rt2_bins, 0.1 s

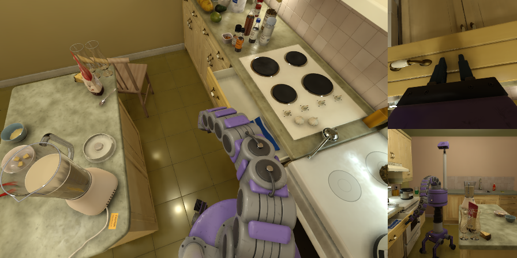R 644 110 800, 46 -59 -67, 79 61 1, 31. Base. Camera 37 167 1784, 46 15 -87, 32 -95 0

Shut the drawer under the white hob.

0 137 116 128 128 128 128 173 128 128 128
